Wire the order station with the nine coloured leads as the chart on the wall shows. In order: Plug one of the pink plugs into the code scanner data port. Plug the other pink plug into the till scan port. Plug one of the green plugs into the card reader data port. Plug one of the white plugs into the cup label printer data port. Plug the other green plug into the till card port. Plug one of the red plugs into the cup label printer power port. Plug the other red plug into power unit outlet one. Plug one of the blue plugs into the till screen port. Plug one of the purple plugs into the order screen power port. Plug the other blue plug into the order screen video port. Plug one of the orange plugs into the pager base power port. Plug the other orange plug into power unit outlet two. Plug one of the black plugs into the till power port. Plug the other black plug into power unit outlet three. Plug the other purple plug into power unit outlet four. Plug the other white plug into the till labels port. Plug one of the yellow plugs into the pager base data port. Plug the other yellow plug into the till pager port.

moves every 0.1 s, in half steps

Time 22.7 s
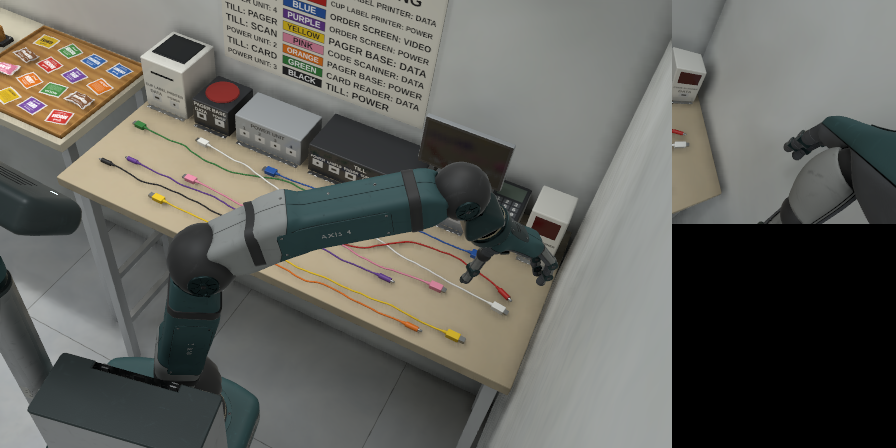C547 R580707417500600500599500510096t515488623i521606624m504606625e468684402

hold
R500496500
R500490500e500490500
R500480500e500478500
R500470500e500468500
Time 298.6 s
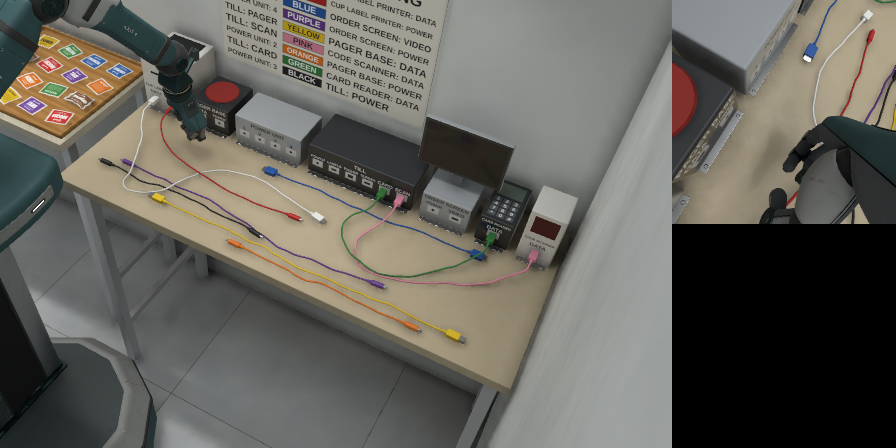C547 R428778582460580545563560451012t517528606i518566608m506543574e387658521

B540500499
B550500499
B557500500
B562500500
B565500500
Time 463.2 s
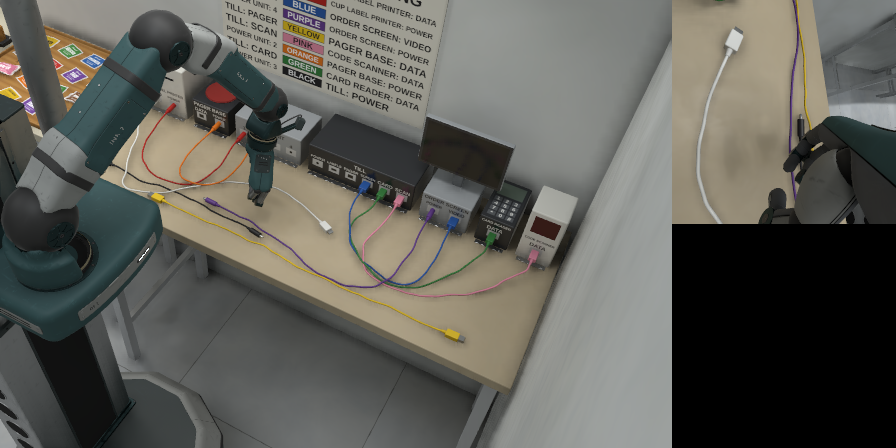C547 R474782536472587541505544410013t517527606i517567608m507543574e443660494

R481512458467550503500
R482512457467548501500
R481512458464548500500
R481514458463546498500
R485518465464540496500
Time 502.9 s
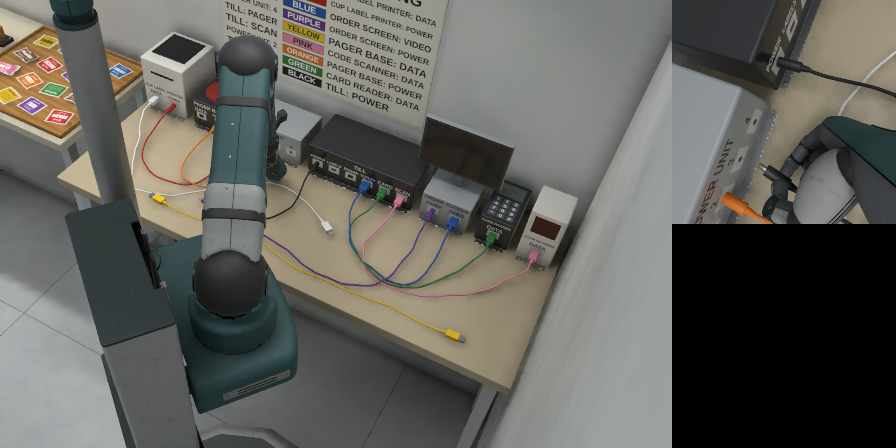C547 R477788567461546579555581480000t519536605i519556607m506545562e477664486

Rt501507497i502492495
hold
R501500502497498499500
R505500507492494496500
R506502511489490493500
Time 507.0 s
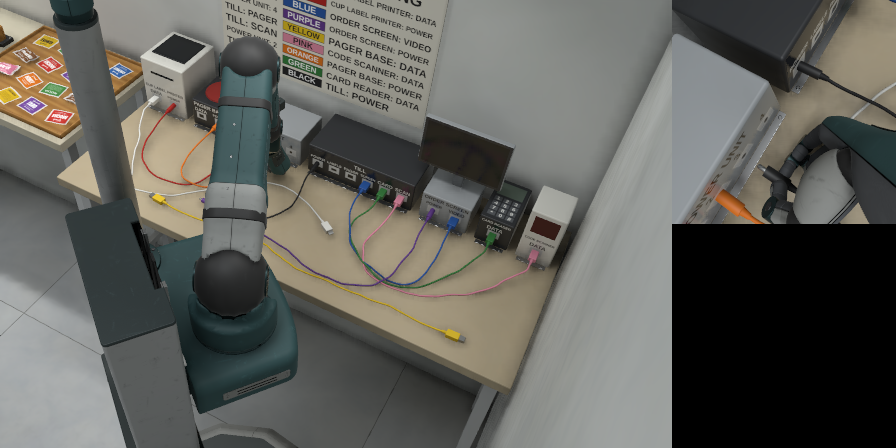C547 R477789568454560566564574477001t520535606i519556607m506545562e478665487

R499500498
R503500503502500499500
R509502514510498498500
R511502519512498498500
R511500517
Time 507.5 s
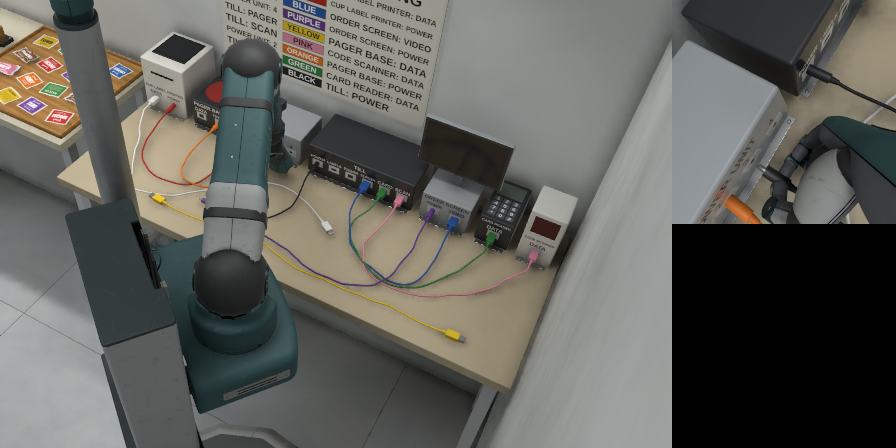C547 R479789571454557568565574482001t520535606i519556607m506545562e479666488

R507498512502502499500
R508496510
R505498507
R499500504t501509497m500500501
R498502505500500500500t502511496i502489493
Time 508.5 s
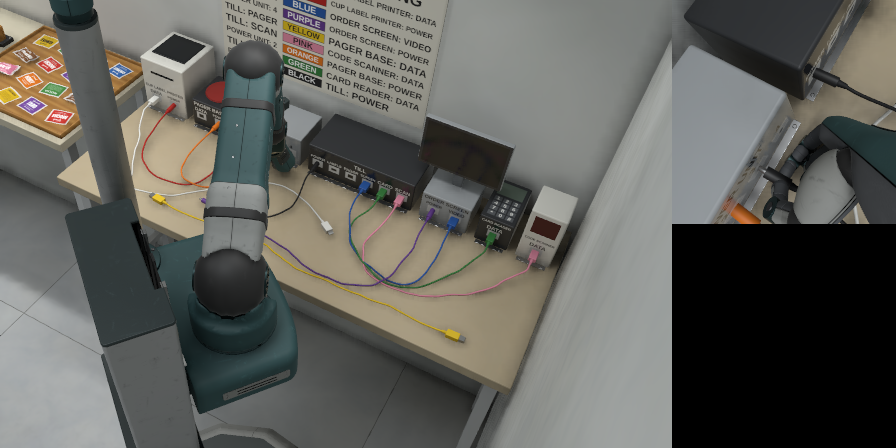C547 R480790573455557569564574481000t519535606i519555607m506545563e480668488

R503492501t503516492i504484489
R499492503t503518490i504483487
hold
R499498504
R501500504
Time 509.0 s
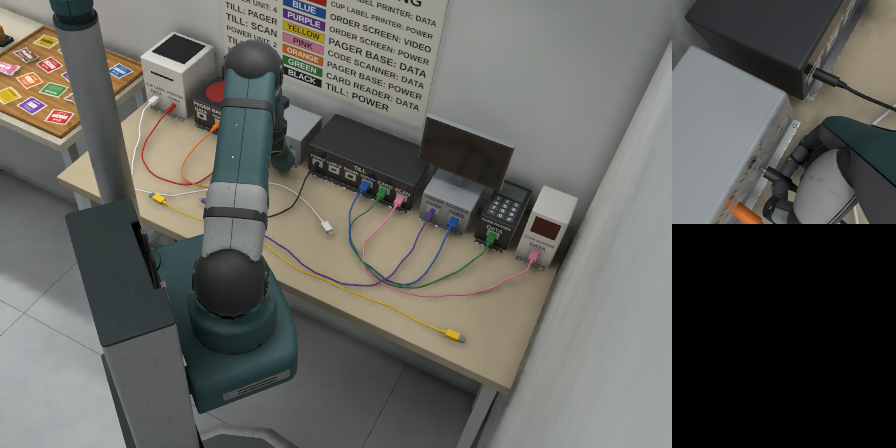C547 R480789573455557569564574481000t519536606i519556607m506545563e480668488

R502498506
R503498508
hold
hold
R499492504
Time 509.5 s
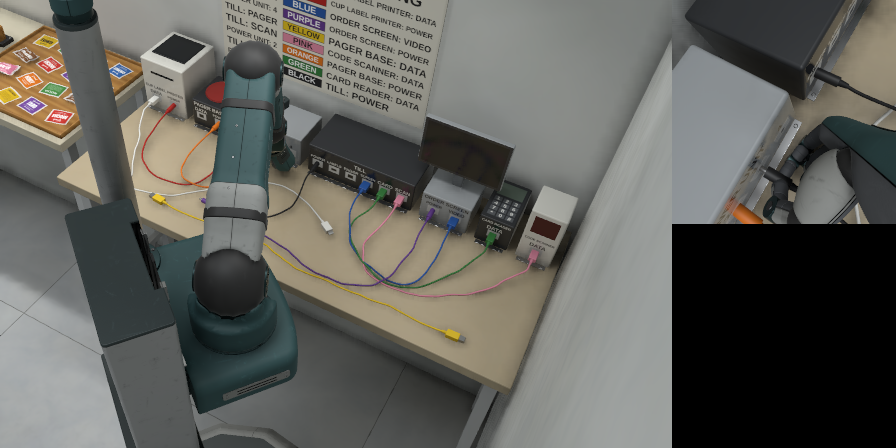C547 R480789573455557569564574480000t519536606i519556607m506545563e480668488

R499490503
R499490504
hold
R502494506
R503496508
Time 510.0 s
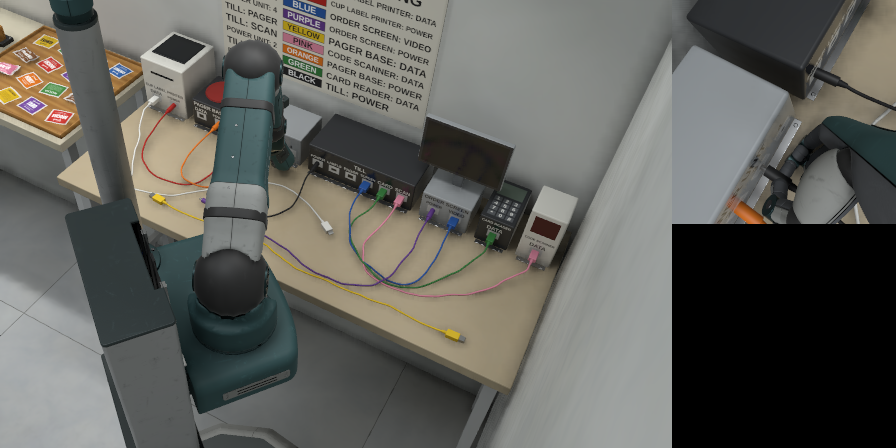C547 R480789573455557569564574480000t520536606i519556608m506545563e479668488

hold
hold
R503494501
R499494496502498499500
R494494489
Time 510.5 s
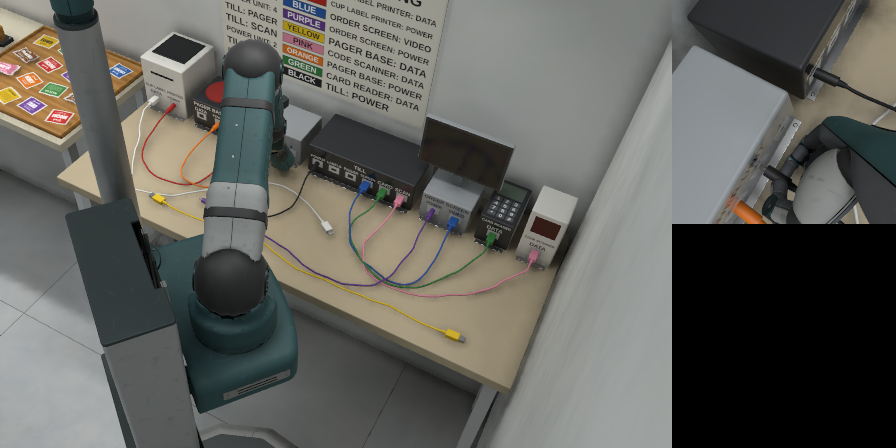C547 R479789573455557569564574481000t520536606i519556608m506545563e479667488

R491496482
R489498476500498500500
R488500479t500513494i503485489
R491500488500498500500t500509496i503488491m500500499
Rt500505498i502491494
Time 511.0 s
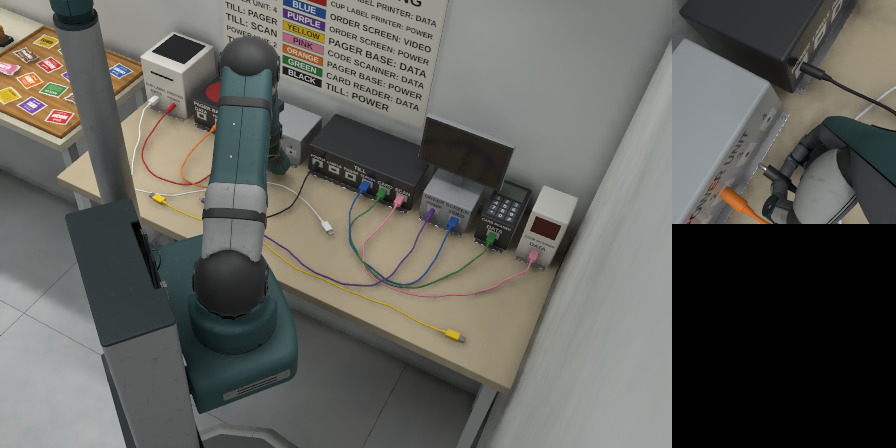C547 R477788569454556568564574482000t520536606i519556608m506545563e478665487

hold
hold
R507496508506500500500
R514492516511502500500
R512492517508502499500
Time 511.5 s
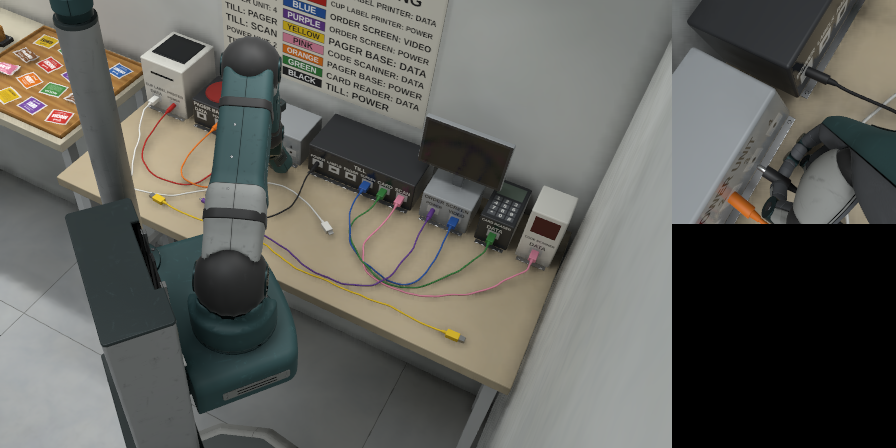C547 R479787571455553571565575485001t520535606i520556607m506545562e479665487

R509496514
R507496512500502500500
R506496511
hold
R499500504t501510496i501489493m500500501
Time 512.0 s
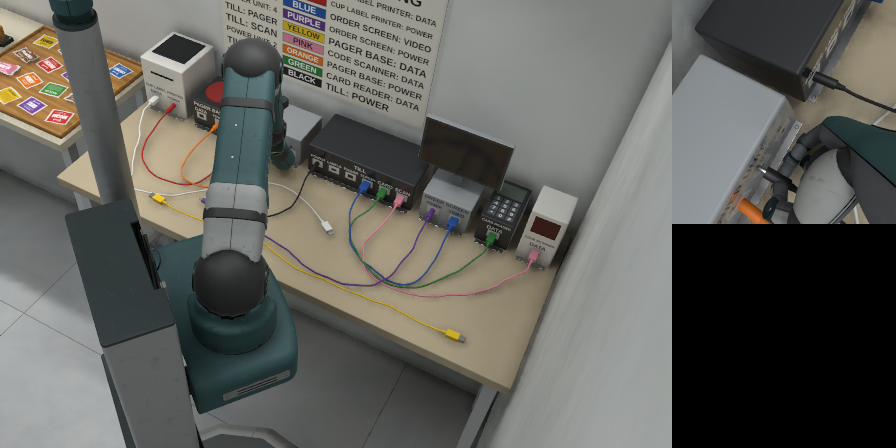C547 R480787573455553572564575485001t519535606i520556607m506545562e480666487

R499502504t502512495i502488492
R501504504t502514493i502486490
R504504501t503515492i502485489
R506502498t503517491i504484488
R504498501t503518490i504483487
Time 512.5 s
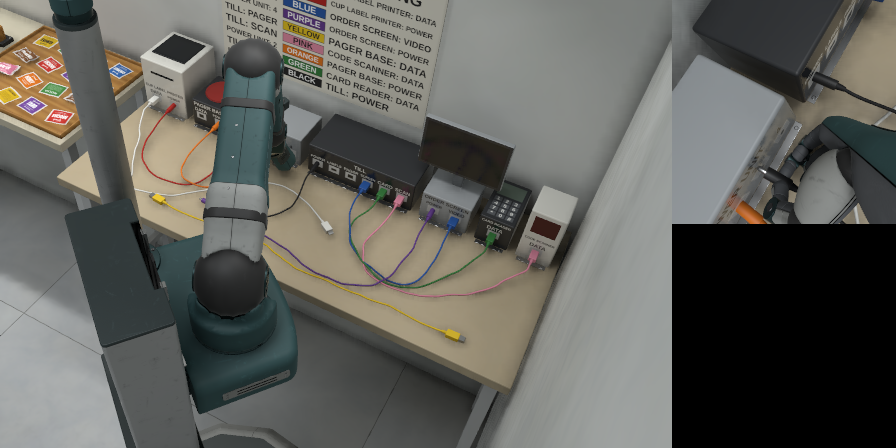C547 R480787573455553572565575485000t518535606i519555607m506545563e480666487

R503494501
R501494502
R499496503
R498498505
R499502504
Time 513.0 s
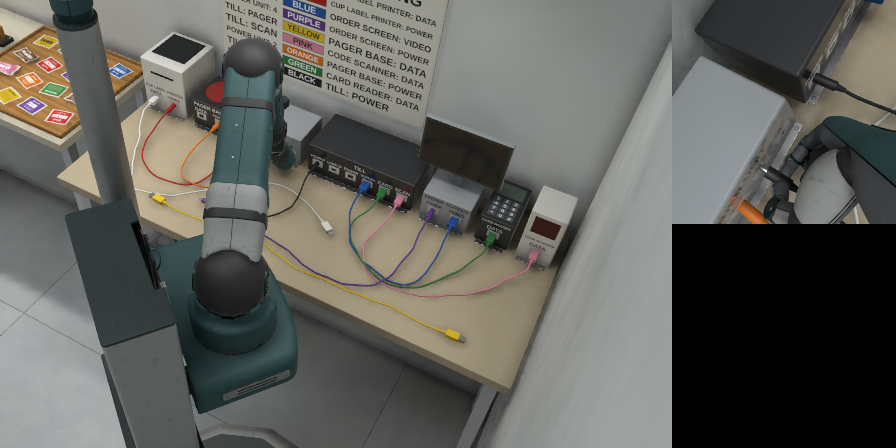C547 R480787573455553572565575485000t518536605i519555607m506545563e480666487

R502502506
R501500508
hold
hold
R502500506
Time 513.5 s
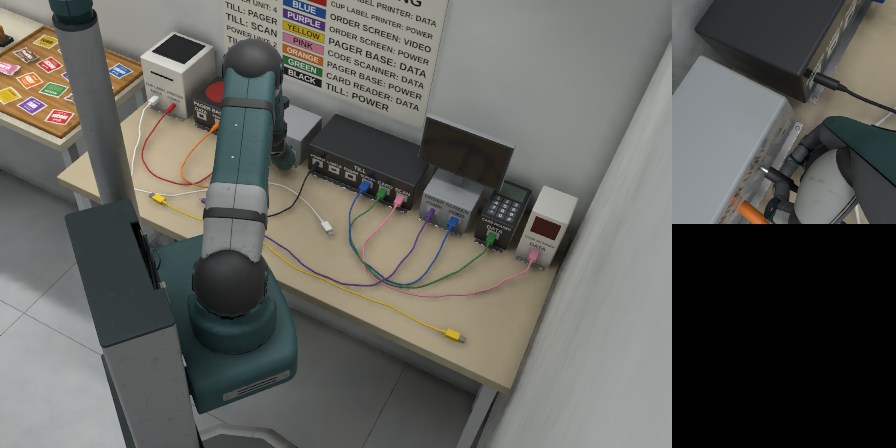C547 R480787573455553572565575485000t518536605i519555607m506545563e480666487

hold
hold
R499498503
R497498497
R492500490
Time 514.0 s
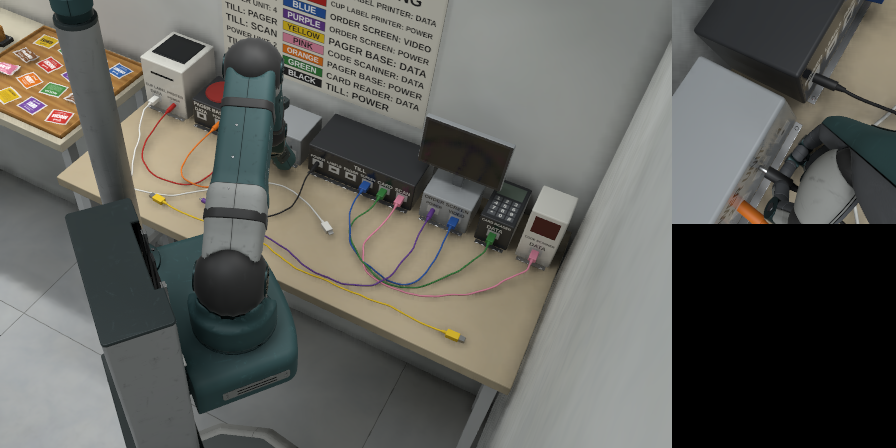C547 R480787573455553572564575485000t518536605i519555607m506545563e480666487

R488500483500498500500
R486498479t503514493i503486490
R486500479500498500500t503510496i502489493m500500499
R491502486t503506498i502492495
R496500495
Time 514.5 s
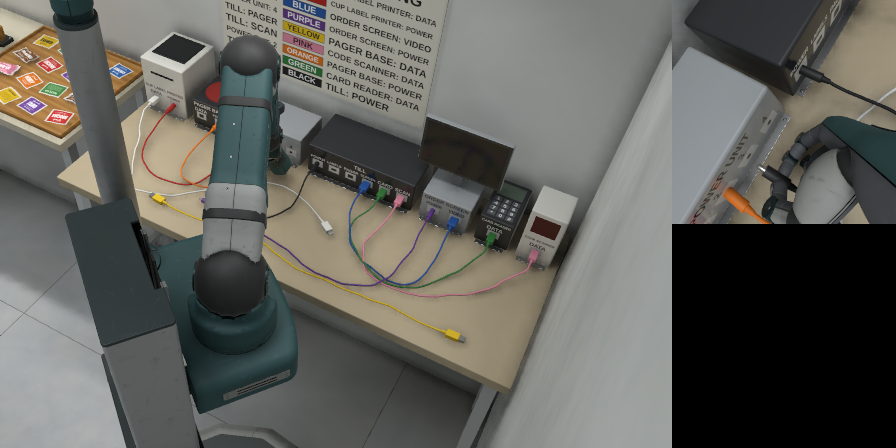C547 R477787568454553571565575486001t520535606i521555607m506545562e479664486

Ri500491494
hold
hold
hold
hold
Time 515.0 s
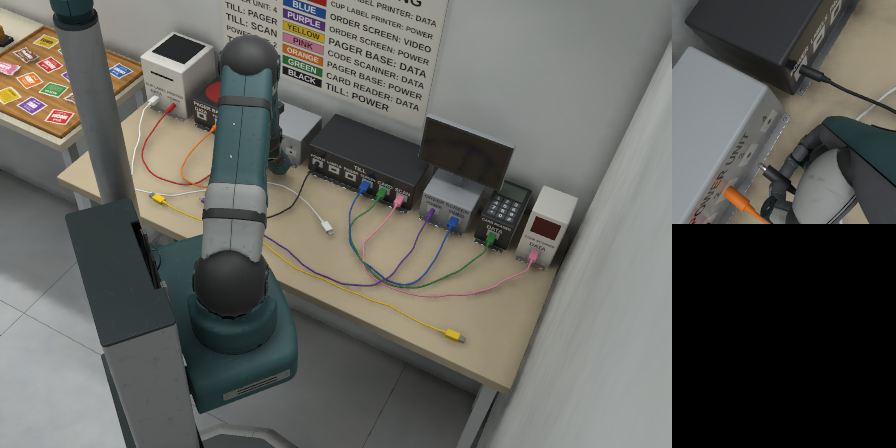C547 R477787568454553571565575486001t521534606i519555607m506545562e478664486

R504506505496498499500t500508497i501492495m500500501
R506512511493498498500
R508514510491498499500
R508512510491498499500
R506506511
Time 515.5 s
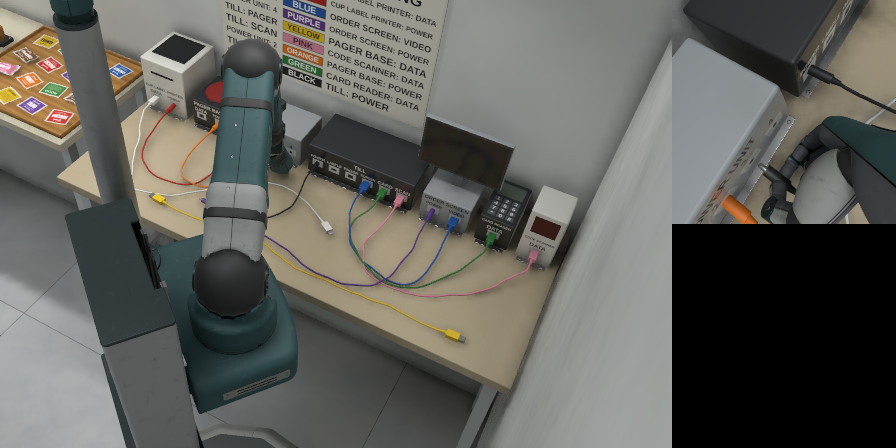C547 R479790570454558567566573482001t520534607i519555607m506545563e479667488

R507502512497500499500
R509498512
R505496509
R502498506
R499500504t501509496
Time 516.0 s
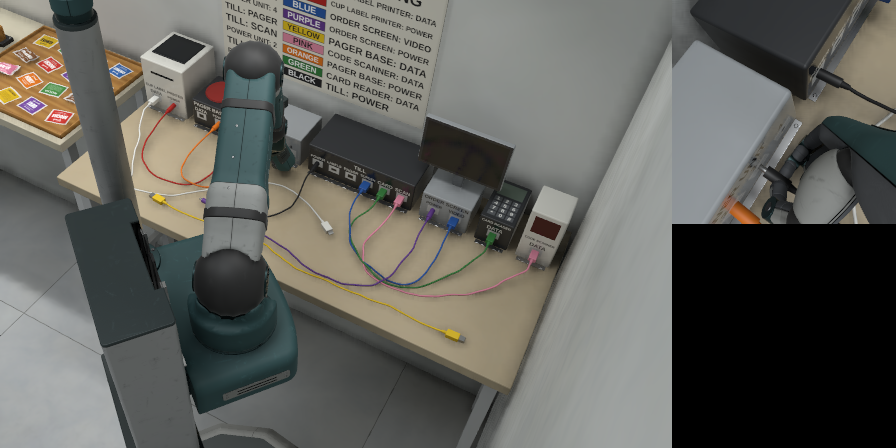C547 R480790573454559566566573482001t519534607i519555607m506545563e480668489

R499504503t501511494i502490493
R501504502t502513493i503488492
R504504499t502515492i503486490
R504500499t502516491i502484488
R504498499500502500500t503518490i504483488
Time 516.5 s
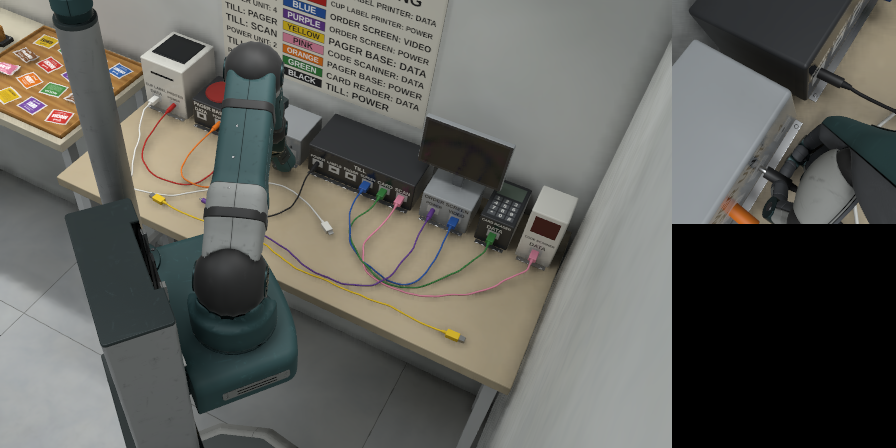C547 R480790573454558567566573482000t519535606i519555607m506545563e480669489

R504496499
R502494499
R498494501500500500500
R499498503
R501502502
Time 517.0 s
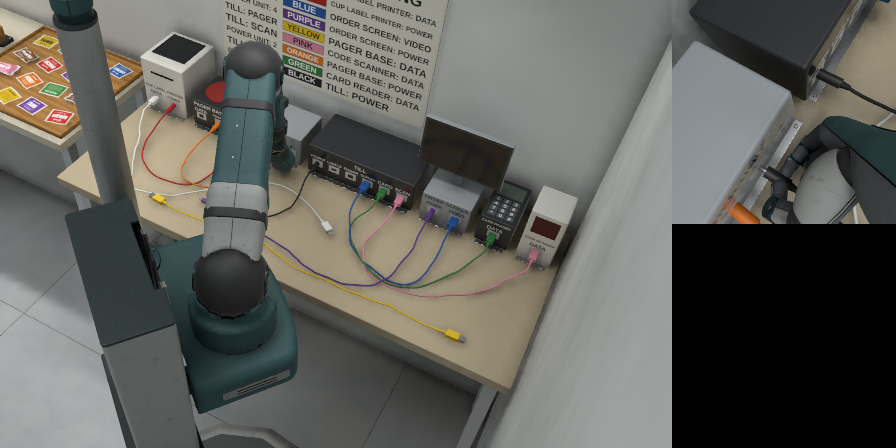C547 R480790573454558567566573482000t519535606i519555607m506545563e480668489

R503502503
R504500505
hold
R502500506
hold
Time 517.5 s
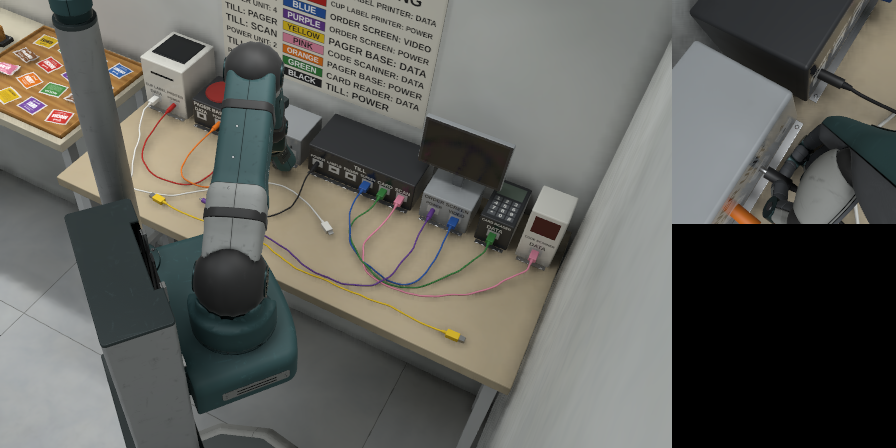C547 R480790573454558567566573482000t519535606i519555607m506545563e480669489

hold
R500498500
R496498495
R493500488
R488500479500498500500
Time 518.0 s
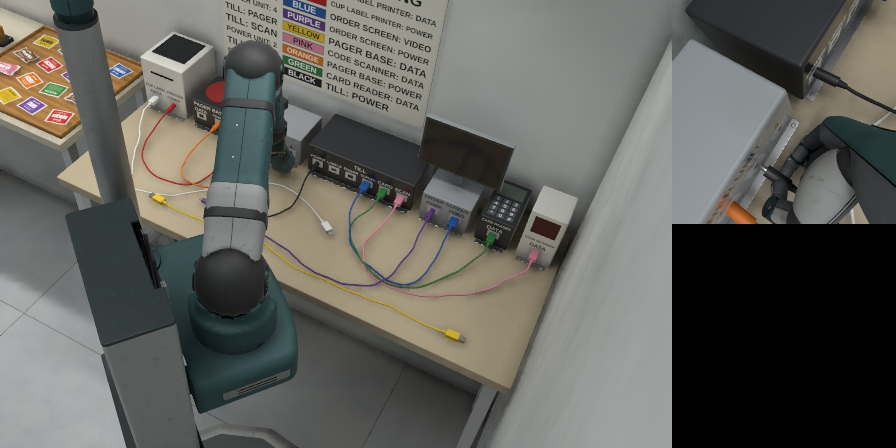C547 R480790571454558567566573482000t520536606i519555607m506545563e480668488

R486498478t502516491i504484488
R486498479500498500500t501512494i503488491m500500499
R491500488t501508497i502491494
Rt500507498i501492495
Rt500507497i502492495
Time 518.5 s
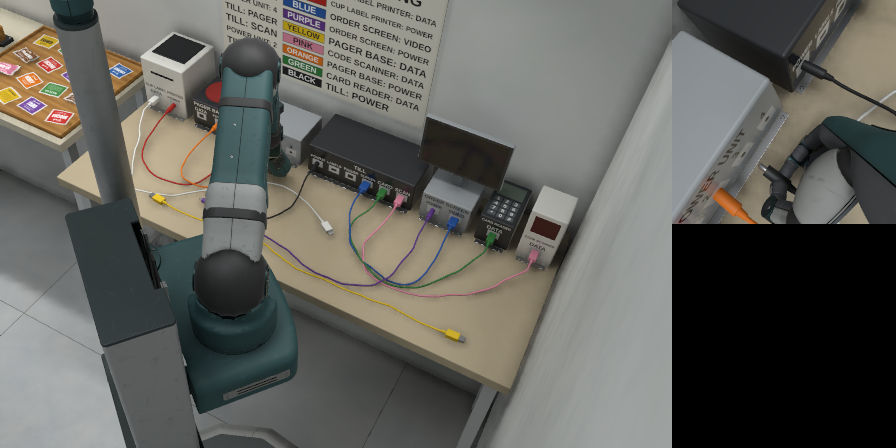C547 R477790568453558566566573483001t520535607i519555607m506545562e479666487

hold
R500498500
R504492505
R505486509
R506482511503502501500
